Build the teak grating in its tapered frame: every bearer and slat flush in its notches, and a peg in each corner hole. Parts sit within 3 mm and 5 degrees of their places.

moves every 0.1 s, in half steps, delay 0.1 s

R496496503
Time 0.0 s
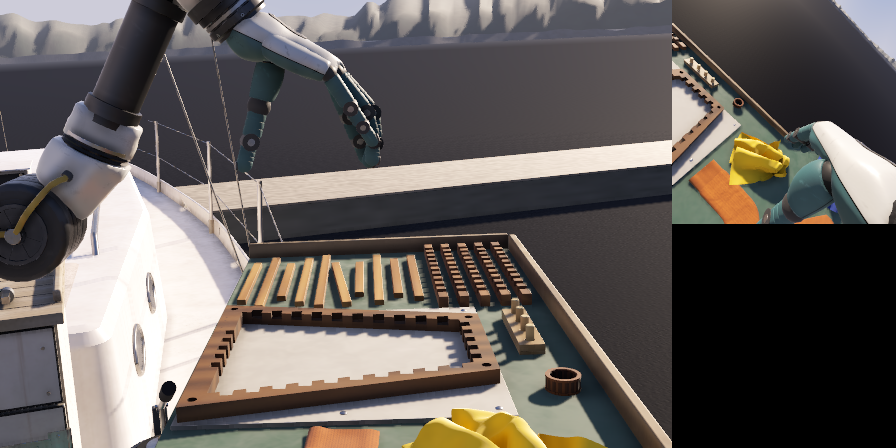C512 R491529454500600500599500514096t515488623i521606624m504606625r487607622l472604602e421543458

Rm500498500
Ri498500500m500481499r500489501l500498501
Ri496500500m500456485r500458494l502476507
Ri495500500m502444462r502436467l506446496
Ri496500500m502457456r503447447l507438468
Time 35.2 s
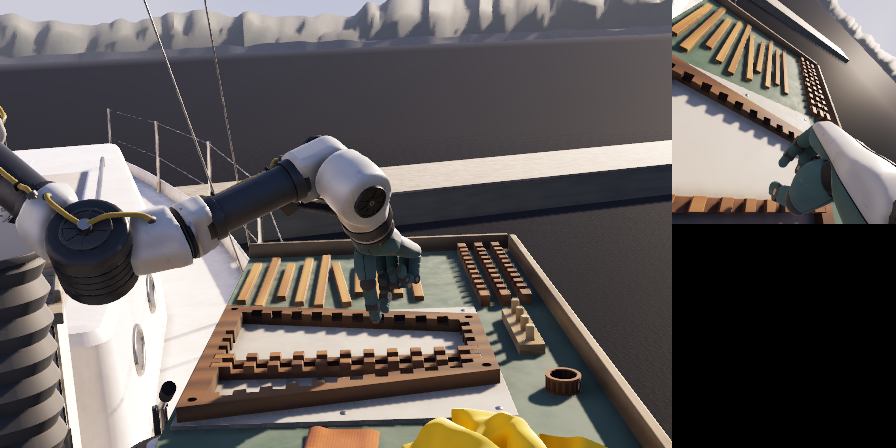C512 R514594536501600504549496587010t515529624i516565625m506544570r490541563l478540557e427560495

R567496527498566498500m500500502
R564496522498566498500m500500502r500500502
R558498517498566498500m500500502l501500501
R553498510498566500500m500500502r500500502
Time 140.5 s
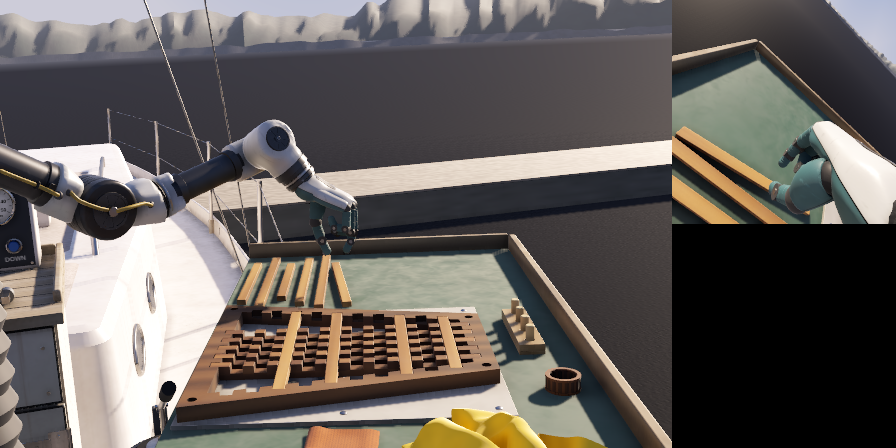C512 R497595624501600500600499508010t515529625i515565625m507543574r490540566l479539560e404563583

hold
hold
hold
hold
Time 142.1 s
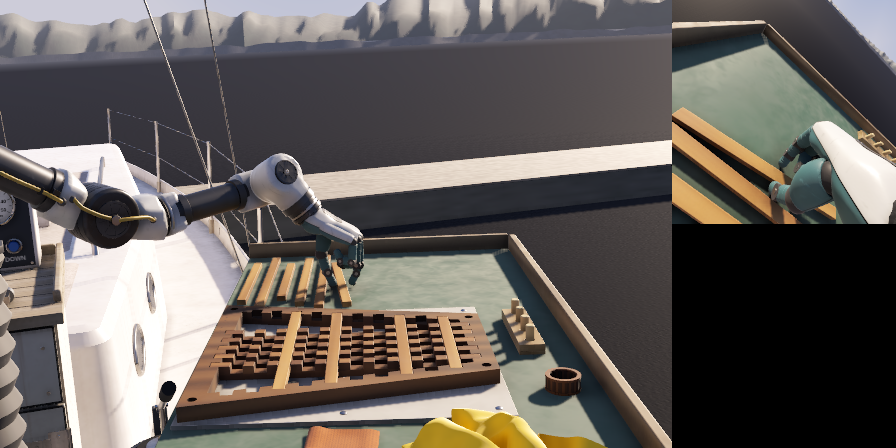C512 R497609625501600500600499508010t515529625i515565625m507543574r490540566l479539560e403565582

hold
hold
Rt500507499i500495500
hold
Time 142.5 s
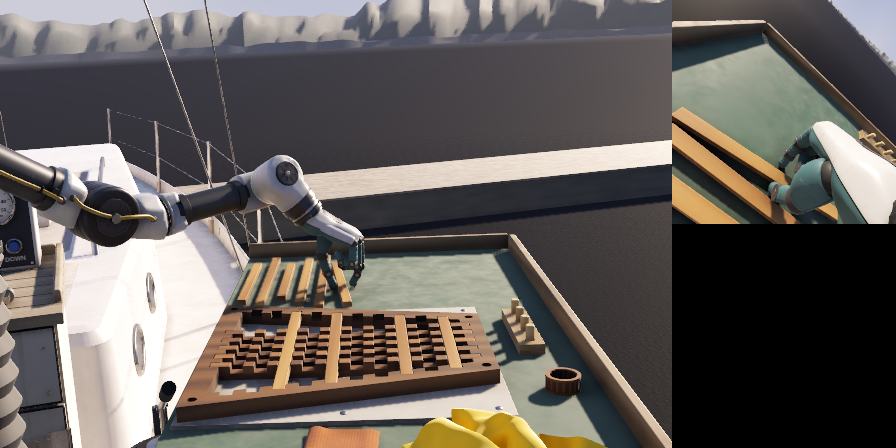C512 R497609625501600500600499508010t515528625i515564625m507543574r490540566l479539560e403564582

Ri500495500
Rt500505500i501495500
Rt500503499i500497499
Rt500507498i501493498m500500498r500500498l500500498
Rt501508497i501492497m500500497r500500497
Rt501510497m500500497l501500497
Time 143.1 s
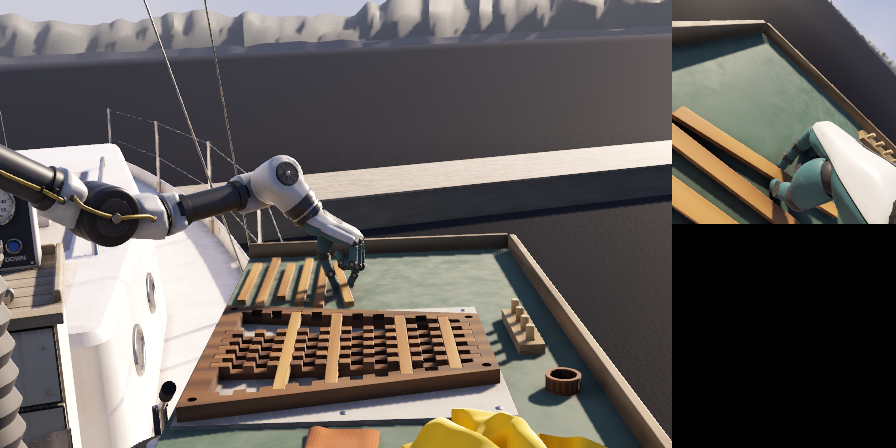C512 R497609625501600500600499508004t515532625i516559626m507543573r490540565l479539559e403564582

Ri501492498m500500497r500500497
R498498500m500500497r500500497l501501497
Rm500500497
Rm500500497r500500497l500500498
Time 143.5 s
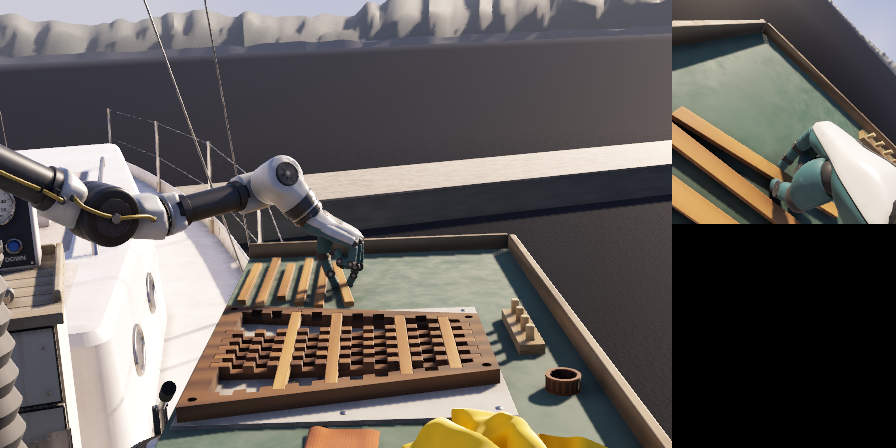C512 R497609625501600500600499508004t515532624i516559626m507544568r491540560l479540555e403564582

Rm500500497l500500498
hold
Rm500500497r499501498l500501498
R498496500
R498478500
R498456498t501509498m500501499r500502499l500501499
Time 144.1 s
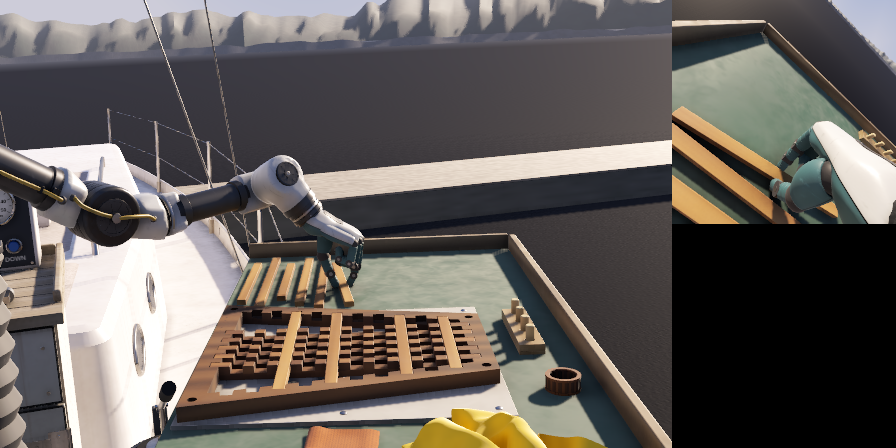C512 R497609624501600500600499508004t515532624i516559626m507544564r490541557l479541552e403564582

R499422486500500500500
R499404464500502502500
R503422422499504506500
R506458385500504510500
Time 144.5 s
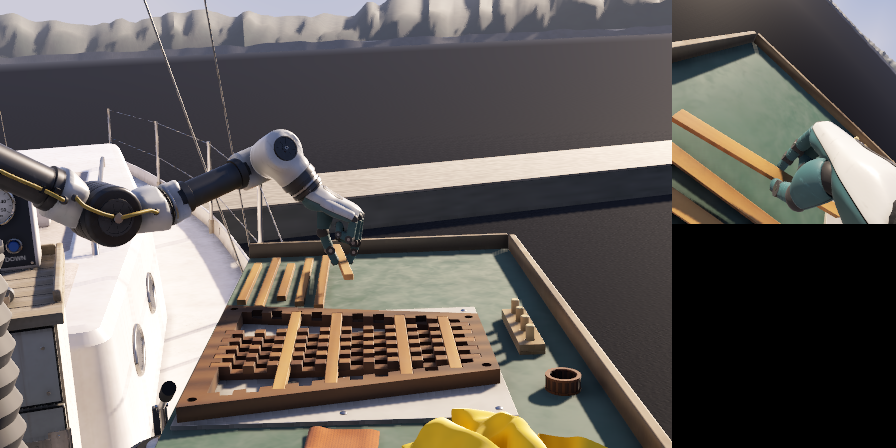C512 R498594618500600500600500506004t515533624i516559626m507545564r490543557l478542552e405565579

R507488362499506515500
R508492356501506514500
R508494358499506515500
R506496358498506513500
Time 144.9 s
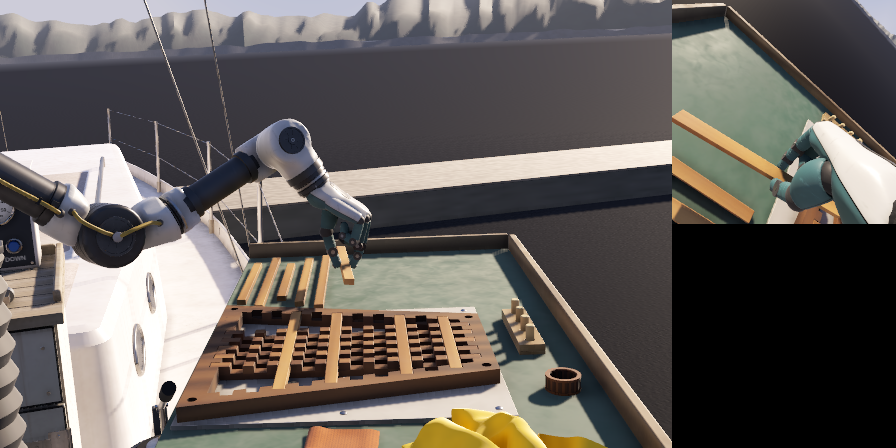C512 R499593591491600500600509503004t515533624i516559626m507545564r490543557l478542552e410571561

R506496358498506513500
R506496358500506512500
R508494356500506512500
R508496358500506512500
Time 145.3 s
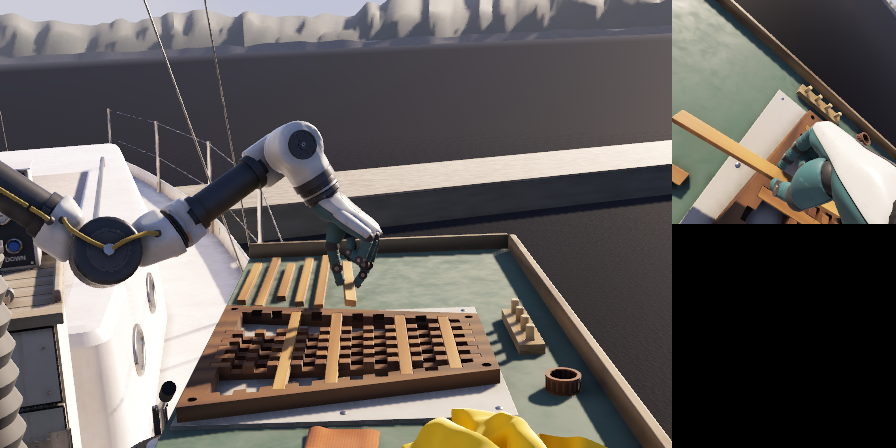C512 R501593563483599501599517499004t515533624i516559626m507545564r490543557l478542552e414571539

R508496358501506514500
R507496362501506514500
R505494381500504510500
R502494408499504506500
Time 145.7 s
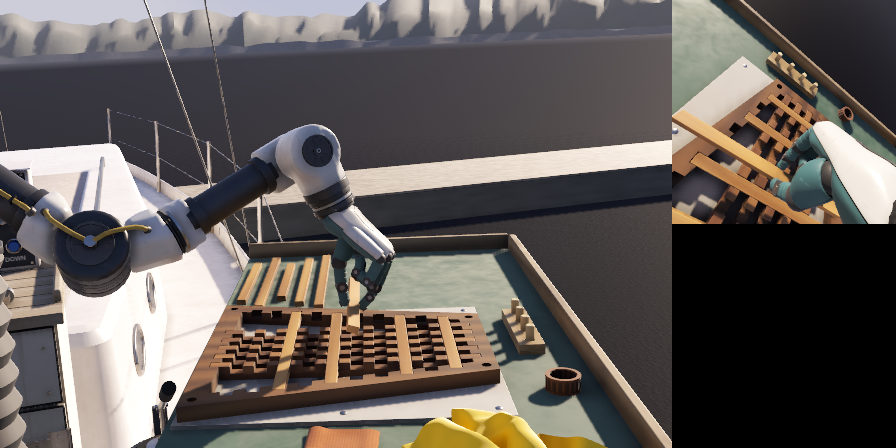C512 R502593537474597502597526495004t515533624i516559626m507545564r490543557l478542552e416564518

R500496449501502504500
R498496480
R498496498500500500500
hold
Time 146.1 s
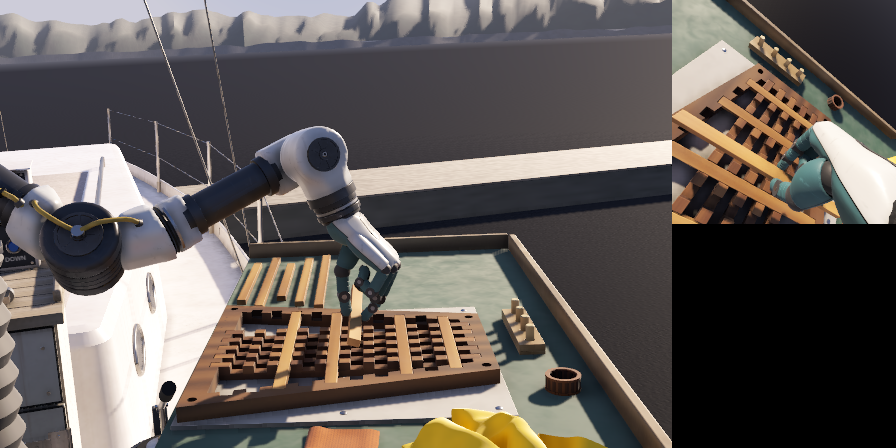C512 R502593530473596503596528495004t515533624i516559626m507545564r490543557l478542552e416562513

hold
R496512501
R494526501
R492538500500500498500
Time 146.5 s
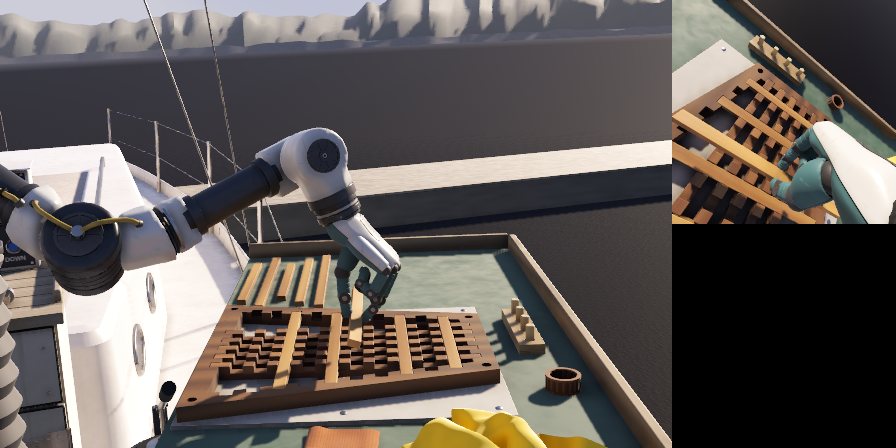C512 R502595530473596502596528495004t515533624i516559626m507545564r490543557l478542552e416563513

R494534499
R496528501
R496518503
R497510505
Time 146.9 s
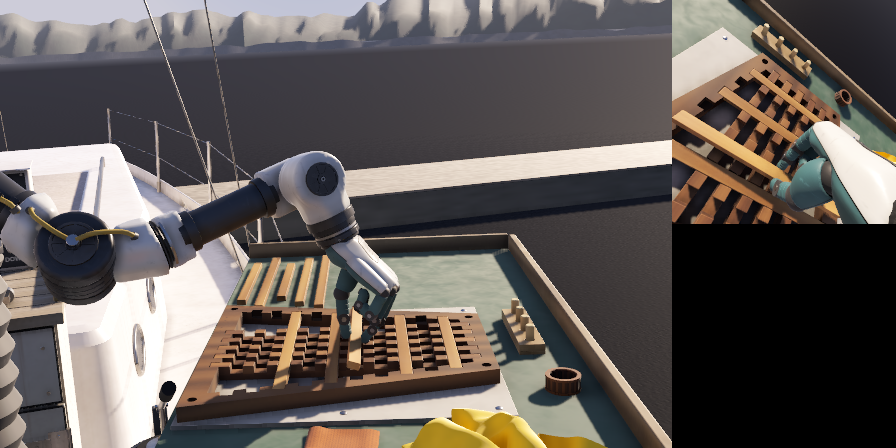C512 R502601530473596502596527495004t515533624i516559626m507545564r490543557l478542552e414565513

R497502507502500500500
R497502505504500499500
R498502500506500499500
R498504498
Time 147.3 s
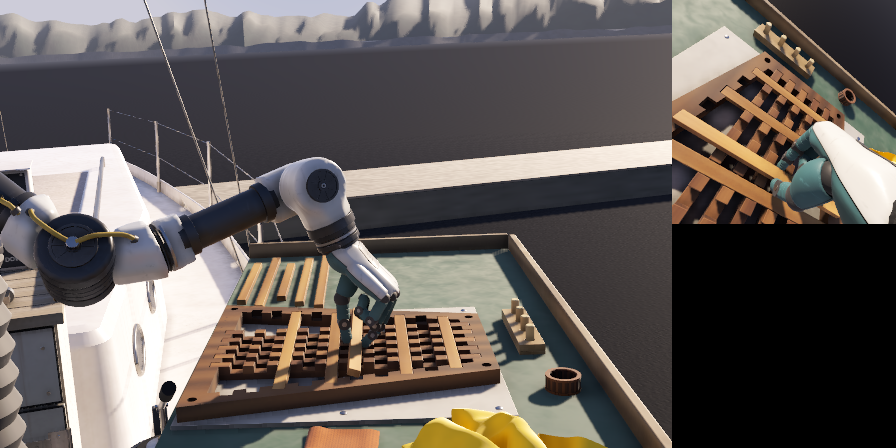C512 R502603531474596504596527495004t515533624i516559626m507545564r490543557l478542552e413566512

R502500498
R502498498500500492500
R500498498501500484500
R494498499500500471500
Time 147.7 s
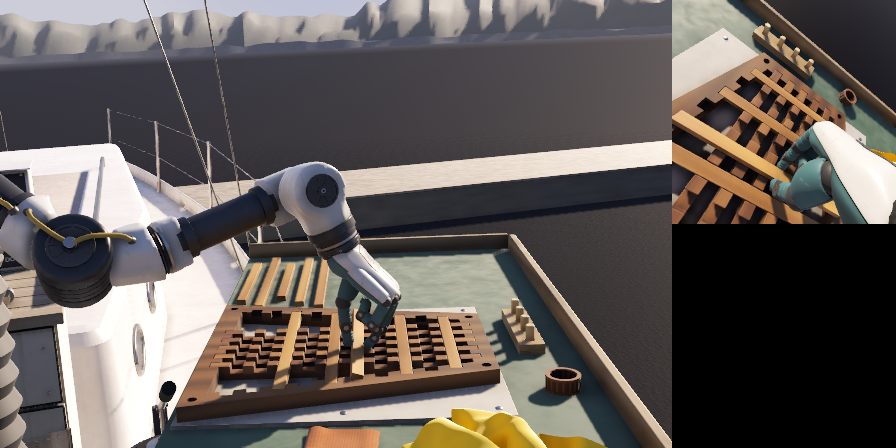C512 R503604531478597505597522495004t515532625i516558626m507545564r490543557l478542552e412566510

R489498498499500464500
R488500500499498464500
R490502502498498472500
R493502504
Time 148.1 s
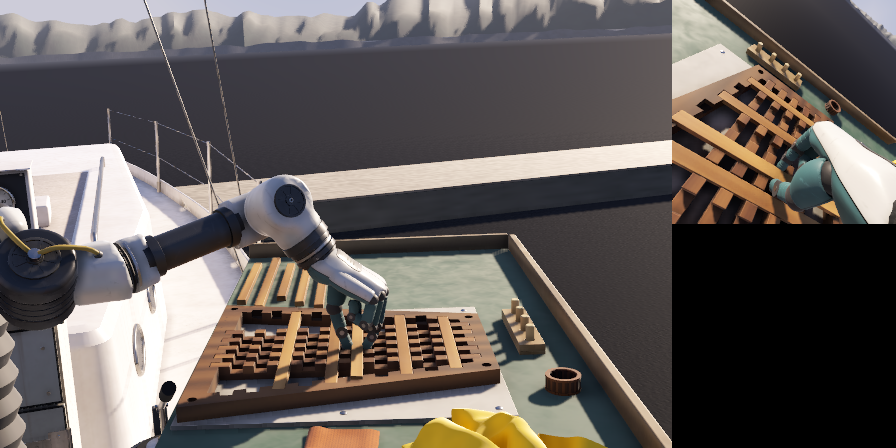C512 R502604530499600504600501496004t515532625i516559626m507545564r490543557l478542552e403568498

hold
hold
R498498500
hold
hold
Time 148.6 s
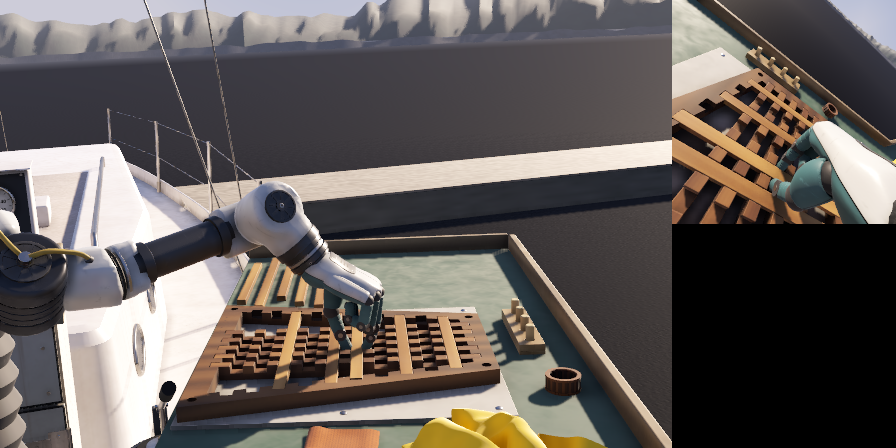C512 R502605531501600504600499496004t515532625i516559626m507545564r490543557l478542552e402568497

hold
R498498500t500504499i500496499
Rt500499500i500499500
Rt500498500i500502500
R498496500t500496500i500504500
R498494500t500496500i500504500
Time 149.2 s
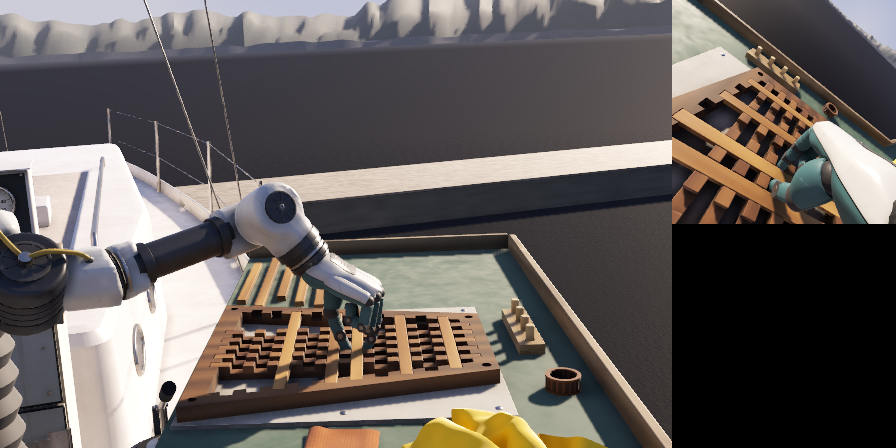C512 R502605531501600504600499496007t516531625i516560626m507545564r490543557l478542552e403568497

R498490500
R496478503t499497500
R495464507t499496500
R493448526t499498500i499502499m500500501r500500501l500500501
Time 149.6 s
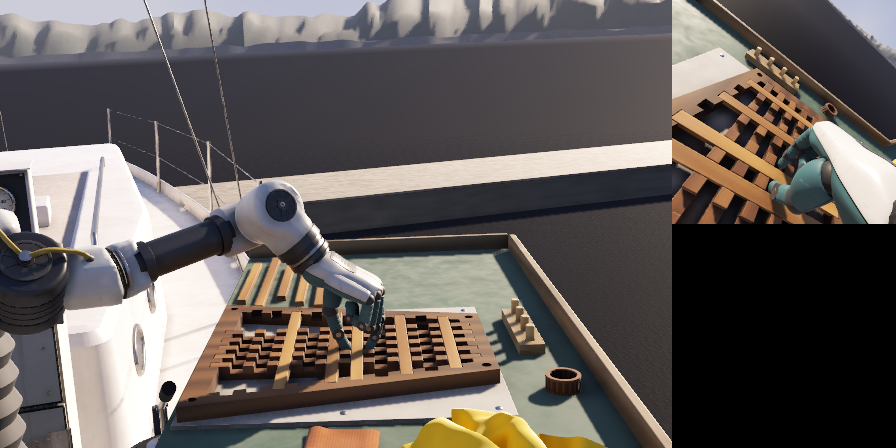C512 R502603531501600504600499496011t516528625i516564626m507545564r490543557l478542552e403567496

R490440551t500501500i500501499m500500502r500499502
R487454586t500503500m499499507r500498506l501498505
R482478614498500500500m499500505r500499504l500499504
R480494633m500500503r500499503
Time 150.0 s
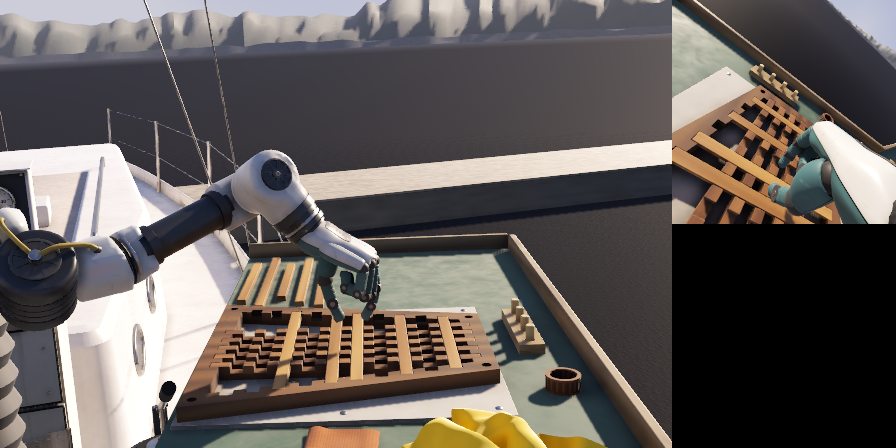C512 R500594542502600504600499496011t515528625i516565625m506544568r490541560l479540554e406573510

R480498635m500500502r500500502l500500502
R480498633498500500500m500500502
R479498631r500500502l500500502
R479496631498500500500m500500502r500500502
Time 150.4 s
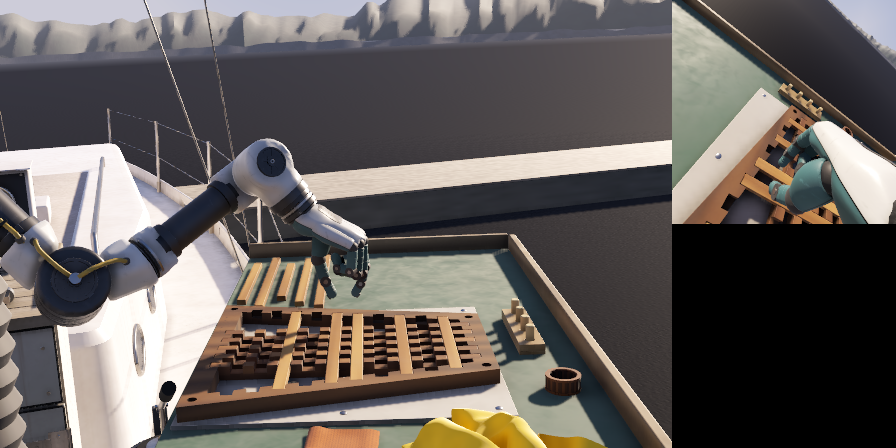C512 R497594567501600503600499496010t515529625i516565625m506544571r490541563l478540557e405580539

R479496631498500498500m500500502r500500502l500500501
R479496631m500500502r500500502
R477498631498500498500m500500502l501499501
R480498633m500500502
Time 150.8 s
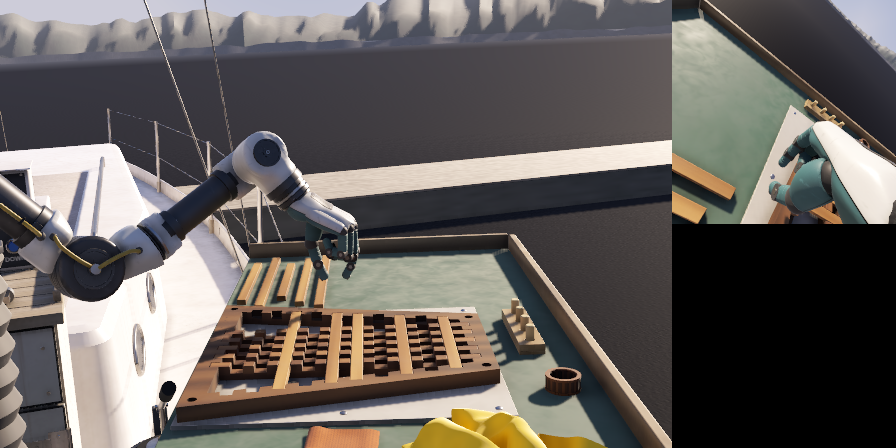C512 R493594592501600502600499496010t515529625i516565625m506544573r490541565l478540558e401578564

R479498631498498500500
R479496631
R478496625
R481496608498500498500
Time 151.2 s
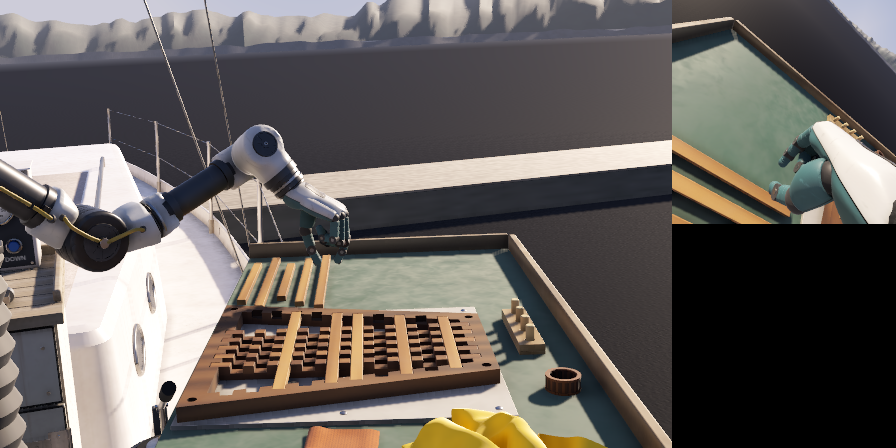C512 R490594618501600500600499497010t515529625i516565625m506544574r490541566l479539559e398569582

R485496580
R491496547
hold
hold
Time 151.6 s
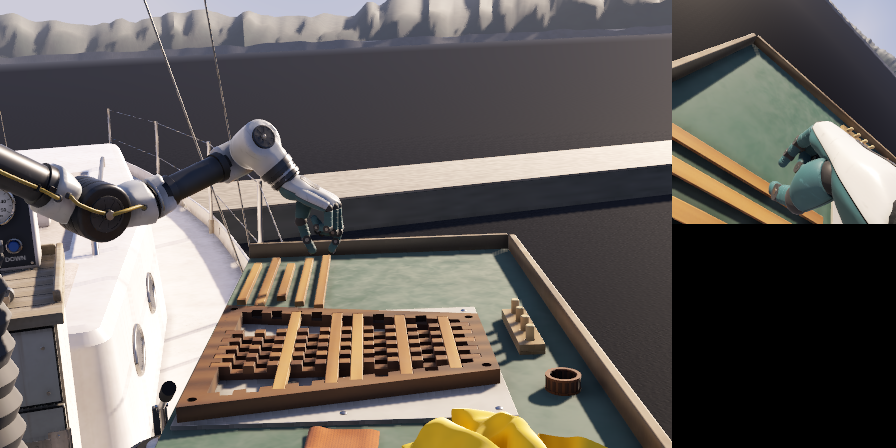C512 R488594632501600499600499497010t515529625i516565625m506544574r490541566l479539559e398563589

hold
hold
R496516501
R496536499
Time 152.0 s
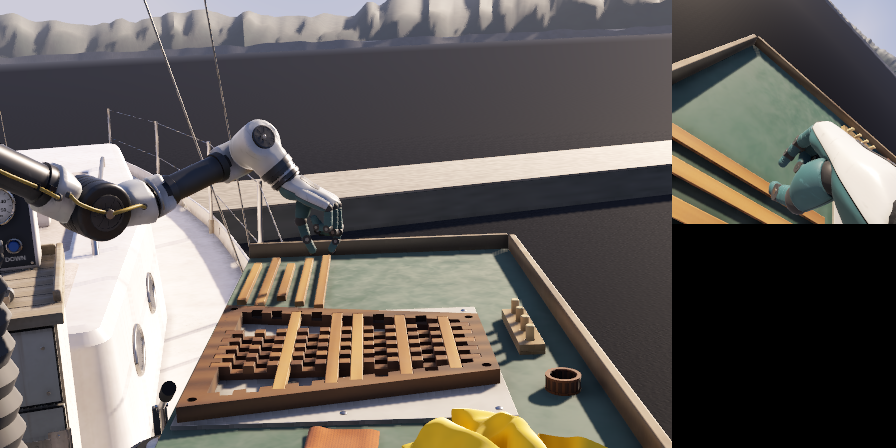C512 R488594632501600499600499497010t515529625i516565625m506544574r490541566l479539559e398563588

R495558497502500500500
R497562496502500500500
R496552499
R496532501
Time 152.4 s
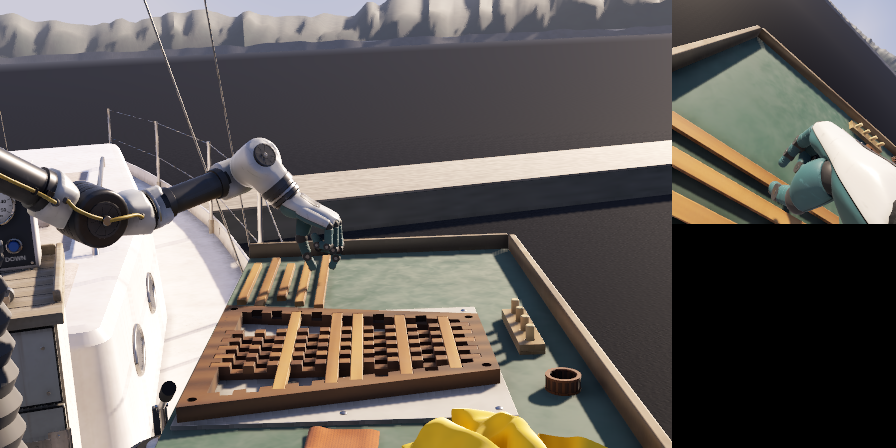C512 R488606631501600500600499497010t515529625i516565625m506544574r490541566l479539559e396566586

R498514502
R500508500
R502500500
hold
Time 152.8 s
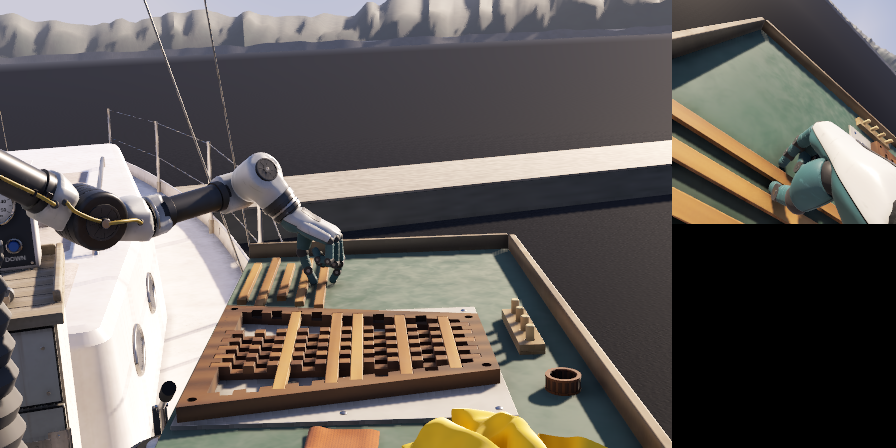C512 R488609631501600500600499497011t515528625i516565625m506544574r490541566l479539559e397566586

hold
Rt500507499i500496500
hold
hold
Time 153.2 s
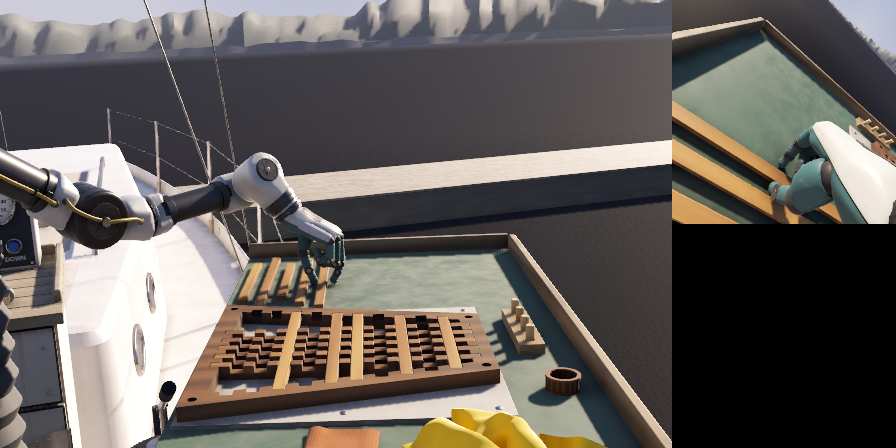C512 R488609631501600500600499497007t515531624i516562625m506544574r490541566l479539559e397566586

Rt500505500i500496500
Rt500499500i500496500
Rt500503499i500497499
Rt500508497i501494497m500500497r500500497l500500498
Ri501494498
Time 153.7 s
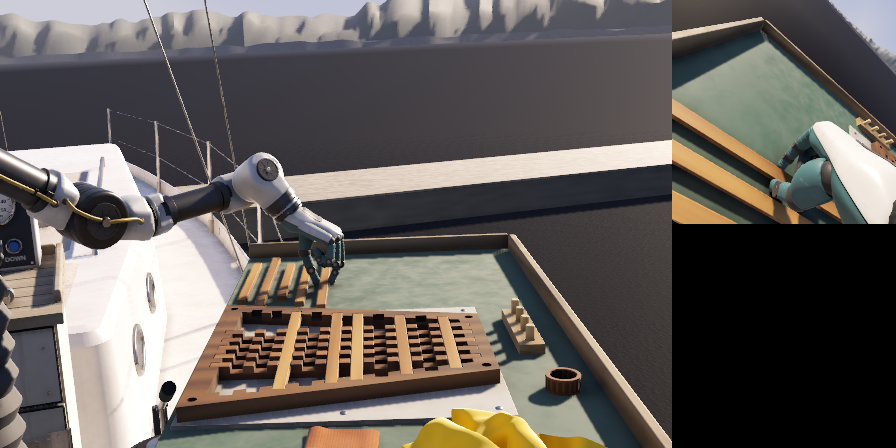C512 R489609631501600500600499497005t515532624i516560625m506544574r490541566l479539559e397566586

Rt501509498m500500497l501500497
Ri501494499m500500497r500500497
Rm500500497l501501498
Ri501493498m500500497r500500497l500500498
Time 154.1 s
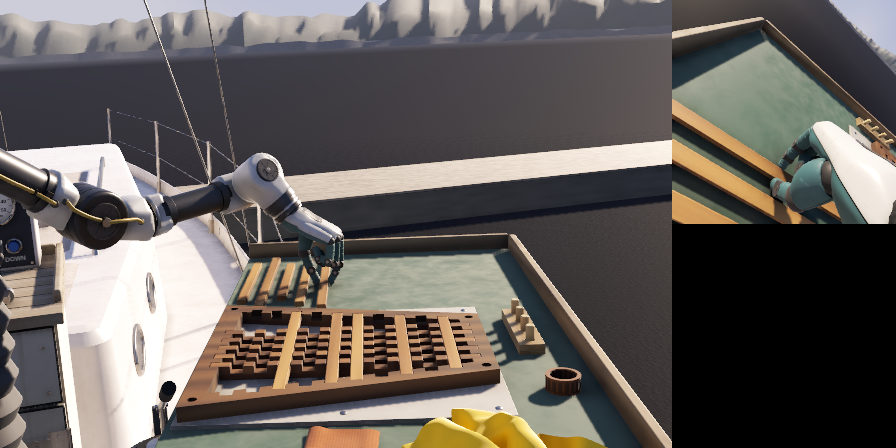C512 R488609631501600500600499497004t515533624i516560625m507544570r490541562l479539556e397566586

hold
Rt500508498m500500497r500500497l500500498
hold
hold
R498484500m500500497r499501498l500501498
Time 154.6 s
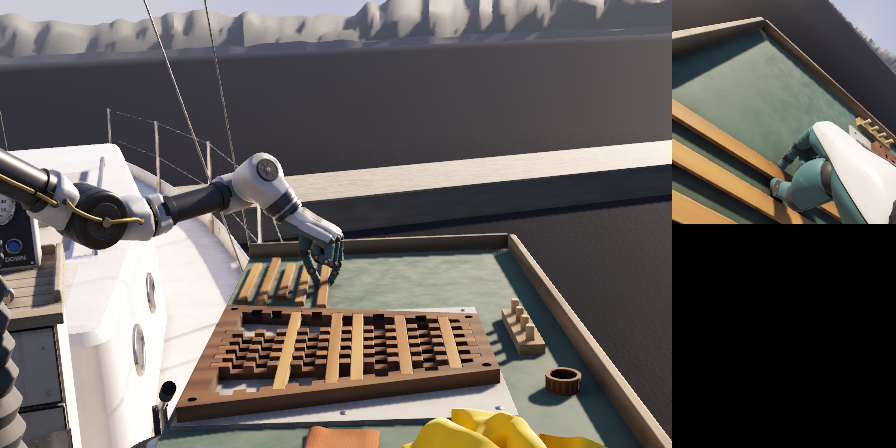C512 R488609631501600500600499497004t515533624i516560625m507544566r491540559l479540553e397566586

R498466500
R498432498500498500500
R494412489501494504500m500501499r500502499l500501499
R486418462501482514500
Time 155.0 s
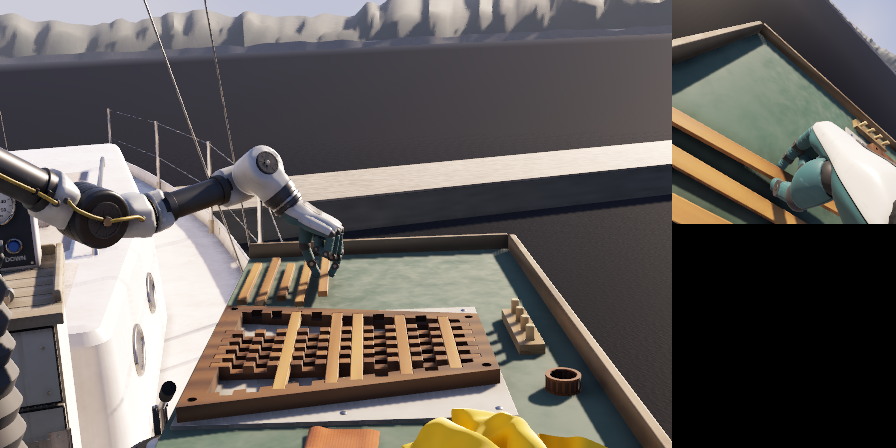C512 R488602631501600500600499497004t515533624i516560625m507544564r490541557l478541552e397565587

R478446431501468524500
R474476411498458533500
R474490411496456533500
R477496425496462529500
